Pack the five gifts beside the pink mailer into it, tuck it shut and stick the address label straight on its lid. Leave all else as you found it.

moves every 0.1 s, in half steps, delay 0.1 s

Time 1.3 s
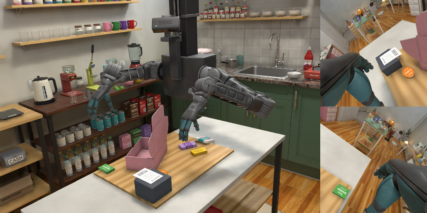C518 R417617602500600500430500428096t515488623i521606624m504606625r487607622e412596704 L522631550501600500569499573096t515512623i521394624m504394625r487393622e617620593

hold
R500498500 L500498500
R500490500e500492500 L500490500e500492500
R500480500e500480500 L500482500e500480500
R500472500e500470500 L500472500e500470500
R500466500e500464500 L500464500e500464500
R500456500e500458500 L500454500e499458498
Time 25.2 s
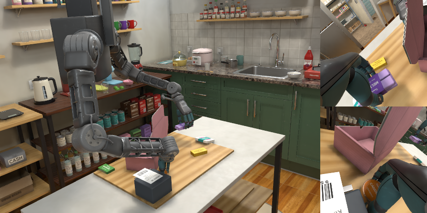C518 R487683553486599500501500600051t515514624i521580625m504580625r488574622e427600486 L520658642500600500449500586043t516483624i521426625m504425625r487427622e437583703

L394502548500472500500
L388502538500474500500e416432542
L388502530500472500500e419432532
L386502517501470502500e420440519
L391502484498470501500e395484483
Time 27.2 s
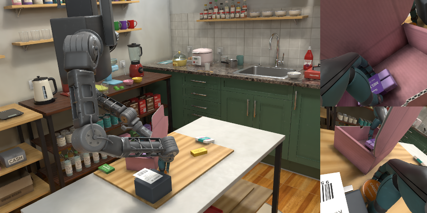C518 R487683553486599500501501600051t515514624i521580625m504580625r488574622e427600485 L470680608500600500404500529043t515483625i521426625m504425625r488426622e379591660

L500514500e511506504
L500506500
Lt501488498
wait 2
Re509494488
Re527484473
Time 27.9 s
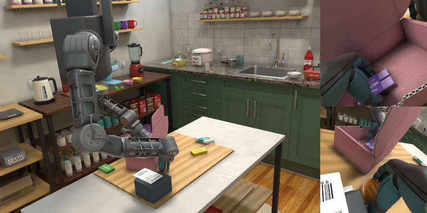C518 R487683553486599500501500600051t515514624i521580625m504580625r488574622e427600485 L470682608500600500404500529043t515483625i521426625m504425625r488426622e381592661

Re540474460
Re546470458
R500500500e547470463
Re548470467
Re549468472
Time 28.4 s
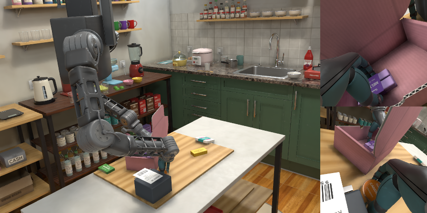C518 R487683553486599499501501600051t515514624i521580625m504580625r488574622e437595477 L470682608500600500404500529043t515483625i521426625m504425625r488426622e381592661

Re548468474
R498500501e547468480
Re547468483
Re548468487
Re547468490
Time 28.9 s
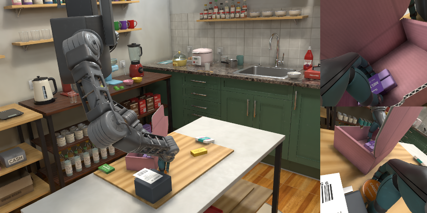C518 R486683553486599500501501600051t515514624i521580625m504580625r488574622e449587471 L470682608500600500404500529043t515483624i521426625m504425625r488426622e381592661

Re547468493
Re546468496 Lt502487498m500503500
R499488498e534472492 Lt501493499i500503499m500502500r500501500
R499466498e513474483 Lt500499500i500501500m500501500r500501500
R499442498 Lt499502500i500498500m500498500r500498500
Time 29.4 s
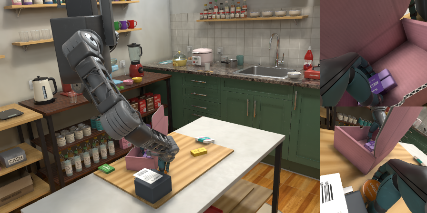C518 R487682553486599500502501600051t515514624i521580625m504580625r488574622e460579470 L470682608500600500404500529043t516483624i521426625m504425625r488426622e381592661

R500420500 Lt499504500i500496500m500496500r500496500
R503410490500504500500 Lt500507500i500491500m500492500r500489500
R507412472500512500500 Lt500506500r500491500
R509432448500522500500t500512499i499493500m501495500 L500490500t500503500i500495500
R511460427501532502500 L500468500r500499500
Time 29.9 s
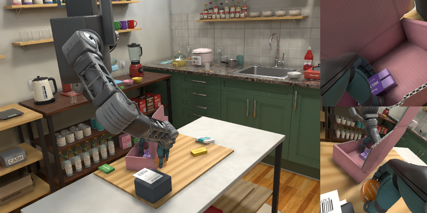C518 R487664551487599500505501600051t515514625i521580625m504580625r488574622e458569460 L470682608500600500404500529057t515490625i521418625m504418625r488417622e381592661

R506482424501538502500 L500438500t500499500
R495492432500540500500 L499412498
R480496453500540500500 L501400512500502500500
R463498470500540500500 L506408538500508500500
R449500488500540500500 L511434569500512500500
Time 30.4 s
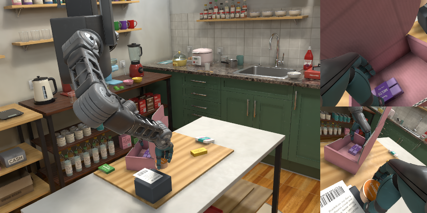C518 R487657534487599504536501593051t515514625i521580626m505580626r488574622e445559449 L470666609500600500404500529058t515490625i521416625m504417625r488416622e378588666

R438500504500538500500 L515468588500516500500
R432500513501536502500 L517492597500518500500
R431500518500534500500 L519500600500518500500
R430500519500534500500 L519500600500518500500
R425500523500536500500e429518505 L522502601500520500500
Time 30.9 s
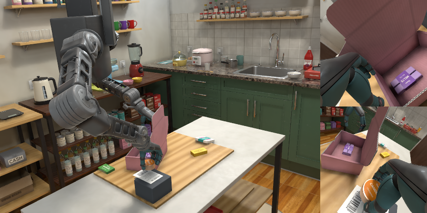C518 R472657535489599508563501577051t515514625i521580626m505580626r488574622e430558445 L474658629500600500409500542058t515490625i521416625m504417625r488416622e386577693

R422502525500540500500e428520511 L532502603500524500500
R429502532500542500500 L558500589500526500500
R440500540500542500500 L585498564502528499500
R459500542500538500500 L600498531502526499500e625474537
R475500543499536498500 L600498504503522500500e589514506
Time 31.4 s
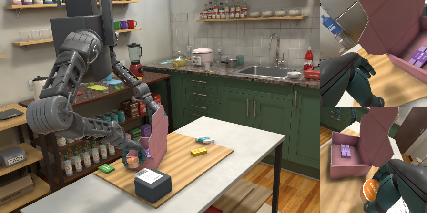C518 R454657542492599512585501552051t515514625i521580626m505580626r488574622e412565449 L485658652500600500420500560058t515490625i521416625m504417625r488416622e412559717

R487502549499534498500 L597500480501520502500e559554479
R498502558500536500500 L602500467498522501500e555568467
R512504571500538500500 L605500457497522500500
R525504578500540500500 L605500447499524498500
R533502582500540500500 L593504431500524500500
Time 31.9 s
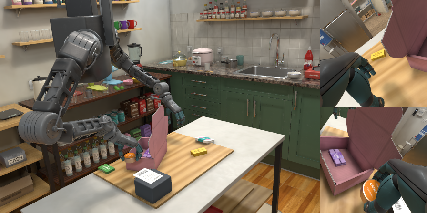C518 R452658556497599513597500523051t515514625i521580626m505580626r488574622e398580464 L510658648500600500433500574058t515490625i521416625m504417625r488416622e431570713

R537502580500540500500 L580506413500524500500
R538504582500540500500e484564626 L565510403500524500500
R536504583500540500500e493554629 L548514397502524499500
R535512578500538500500 L539516394500522497500
R527534564500530500500 L533516396499520498500
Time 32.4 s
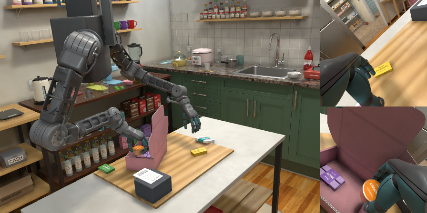C518 R461659577502599513599500487051t515514625i521580626m505580626r488574622e391597494 L529661627499600500450499587058t515490625i521416625m504417625r488416622e449585696

R520560545500522500500 L527514408500516500500
R511578522 L521510430500512500500
R503580508 L512506456500508500500
R497566500 L504504482500504500500
R500546500e517506500
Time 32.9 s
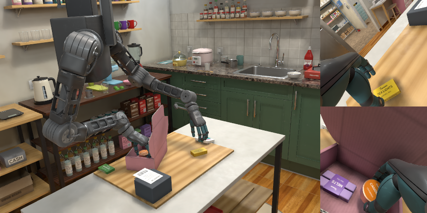C518 R465674587504599512596500471051t515514625i521580626m505580626r488574622e394602512 L536664607500600500462500593058t515490625i521416625m504417625r488416622e460591681

R500532500e521508495
R500522500e520506493
hold
R500502500
hold
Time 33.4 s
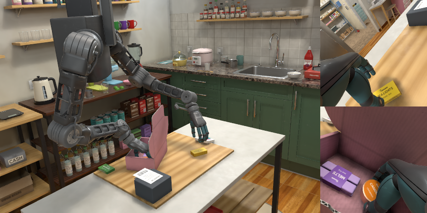C518 R465682587504599513596500471051t515514625i521580626m505580626r488574622e398604512 L536664606500600500463500593058t515490625i521416625m504417625r488416622e461591681

hold
Rt501510499i500494500m500496499 L502520499
R500500500t500504500i500498500m500498500 L503544498
Rt500499500i500501500m500501500r500501500 L502566496
Rt500497500i500503500m500503500r500503500 L503574498
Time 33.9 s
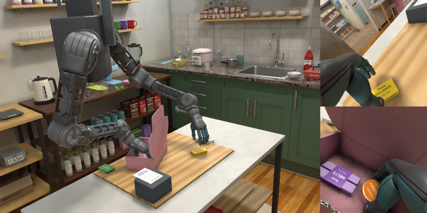C518 R465682587504599513596500471052t515513625i521581626m505580626r488574622e398604512 L536669606500600500463500593058t515490625i521416625m504417625r488416622e461592679

Rt500496500i500505500m500505500r500505500 L502566499500498500500
R500496500t500491500i500509500m500509500r500514500 L502550499
R500478500t500493500i500506500m500507500r500513500 L502534499
R500454500m500504499 L501524502
R500424500 L501514502
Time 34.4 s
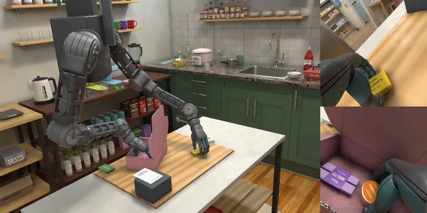C518 R465679587504599513596500471069t515505625i521589626m504589626r488588622e398604512 L536683606499600500462500593058t515490625i521416625m504417625r488416622e462595671

R496408498t500500499e480492483
R483412497500490500500t500501500e483490470
R466430495497478500500
R450462492494468499500
R444488492494464499500
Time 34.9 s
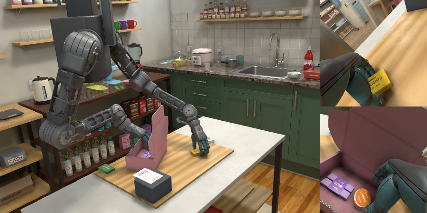C518 R461659586503599512598499480069t515505625i521589626m504589625r488589622e393601506 L537684606500600500462500593058t515490625i521416625m504417625r488416622e462596670

R441504491496462498500
R441506494496462498500
R440508492494462499500 Lm500499500
R441506494494462499500
R441508491494462499500e513482451 Lt500499500
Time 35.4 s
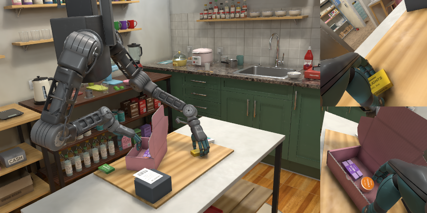C518 R446660584501600508599498513069t515505625i521589626m504589625r488589622e392597492 L536684606500600500462500593058t515490625i521416625m504417625r488416622e462596670

R441508491496462498500e514484452
R443508490496460498500
R440506492496462501500
R441506494496462501500 Lt500499499
R441508494494462499500 Lm501500500
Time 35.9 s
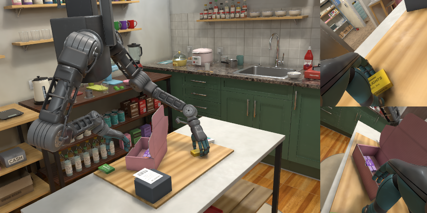C518 R431662581500600504589498545069t515505625i521589626m504589625r488589622e394592481 L536684606500600500462500593058t515490625i521416625m504416625r488416622e462596670

R443508490494462499500
R444506492494464499500
R454504494497470500500 Lt500501501
R466504495497478500500
R483502497
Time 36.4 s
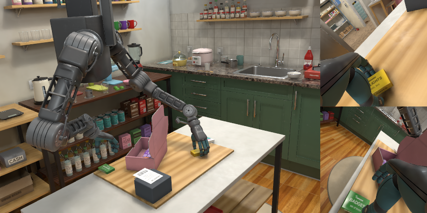C518 R418663579500600500572500570069t515505625i521589626m504589625r488589622e396589475 L536684606500600500462500593058t515489624i521417625m505416625r488416622e462596670

R494502499500496500500 Lm499500500
hold
hold
hold
R498520501t500501500i500501500m500499500r500498500 L500500500t500496500i500505500m500505500r500505500
R498542501t500506500i500499500m500498500e510510510 L500498500
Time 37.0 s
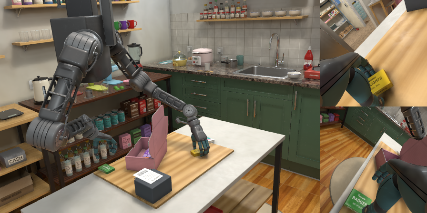C518 R417663579500600500569500572069t515505625i521589626m504589625r488589622e397589474 L536684606500600500462499593058t515489625i521417625m504416625r488416622e462596670

R500566500500498500500t500501500i500501500m500499500 Li500505500m500505500
R503574500t500505500i500498500m500498500 Lt500496500i500505500m500505500r500505500
R501566502t500499500i500501500m500499500 Lt500496500i500505500m500505500r500505500
R498550501t500505500i500499500m500498500 Lt500496500i500505500m500505500r500506500
R500534500t500497499i500499499m499500500 Lt500496500i500505500m500505500r500506500
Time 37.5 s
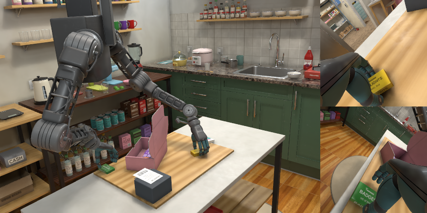C518 R416678579500600500569500573064t515509625i521589626m504587625r488588622e398592478 L536684606500600500462500593045t515484625i521424625m504424625r488424622e462595670

R502524499 Lt500496500i500505500m500505500r500506500
R502512499t500496500m500501500 Lt499500500i500505500m500505500r500506500
R500506500 Lt500497500i500501500m501500500r500501499
Lt500492498i500502499m500500499r500502499
Lt501486498i500504499m500500499
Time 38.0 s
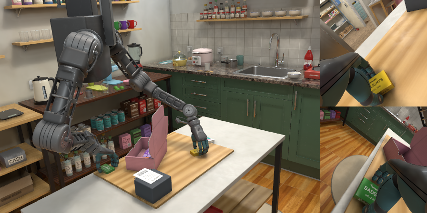C518 R417683579500600500569500573066t515507624i521588625m504587625r488588622e398593480 L536684606500600500462500593039t515484625i521429626m504429625r488430622e462595670

Lt500486497m500502499r500501500
Li500507499m500504499
Rt500499500 Lr500502499
Lt499489498i500508498
hold
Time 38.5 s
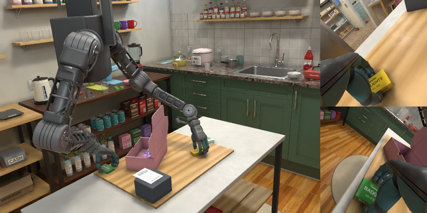C518 R417683579500600500569500573066t515507624i521588625m504587625r488588622e398593480 L536684606500600500462500593037t516480624i521428625m504428625r487429622e462595670

hold
R499500498t500504500i500494500m500495500r500495500 L498474504
R499498498 L496450511500498500500
Rt500504500i500494500m500495500r500495500 L491430534500494500500
Rt500504500i500494500m500495500r500495500 L481428559500488500500
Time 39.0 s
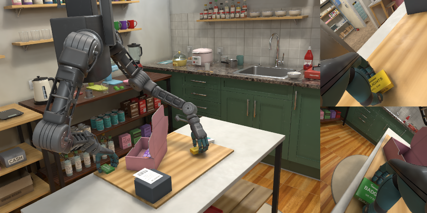C518 R416683579500600500569500573060t515509624i521583625m504584625r488584622e398593480 L536679606500600500462500592037t516481624i521429625m504429625r487429621e461595674

Rt500504500m500495500r500495500 L473436585500484500500
Rt500504500i500495500m500495500r500495500 L468450601500480500500
Rt500504500i500495500m500495500r500495500 L462460607500478500500
Rt500504500m500495500r500495500 L458462608500478500500
Rt500499500i500501500m500495500r500495500 L443468602498476501500
